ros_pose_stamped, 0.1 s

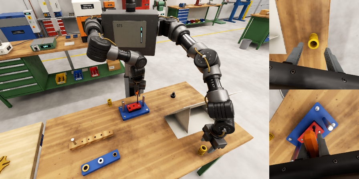R 312 67 1005, 0 0 -100, 11 99 0, 17. L 631 472 951, 0 -1 -100, 98 21 0, 55. Base. Camera 987 121 1624, -76 -8 -64, -10 99 -1
right_pose: {position: {x: 0.3115, y: 0.0673, z: 1.0051}, orientation: {x: -0.057, y: -0.998, z: 0.000, w: 0.001}}
right_gripper: {position: 0.0172}
left_pose: {position: {x: 0.6310, y: 0.4719, z: 0.9509}, orientation: {x: 0.628, y: 0.778, z: -0.002, w: 0.002}}
left_gripper: {position: 0.0547}
base: {forward: 0.0000, left: 0.0000, turn_left: 0.000}

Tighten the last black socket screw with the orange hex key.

right_pose: {position: {x: 0.3117, y: 0.0675, z: 1.0000}, orientation: {x: -0.131, y: -0.991, z: 0.000, w: 0.001}}
right_gripper: {position: 0.0000}
left_pose: {position: {x: 0.6310, y: 0.4718, z: 0.9510}, orientation: {x: 0.628, y: 0.778, z: -0.002, w: 0.002}}
